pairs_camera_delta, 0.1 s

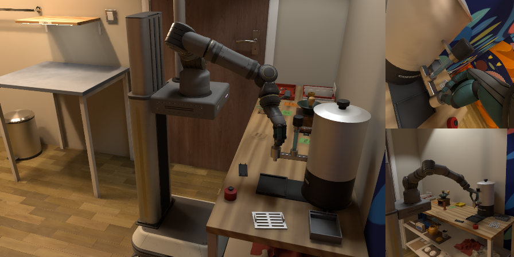R 271 43 1073, 3 92 38, 13 38 -92, 4, tips 13 31 104, 21 46 105, 5 48 104. Base. Camera 661, -1 -91 -42

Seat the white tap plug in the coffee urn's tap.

position x=-1 y=+11 z=+5 rotation rx=+0.3 ry=+0.0 rz=+0.1 grip=-4 thumb thumb_x=+1 thumb_y=+9 thumb_z=-3 index index_x=-1 index_y=-4 index_z=-1 middle middle_x=+0 middle_y=-4 middle_z=-2 | base forward=+0 left=+0 turn_left=+0.0
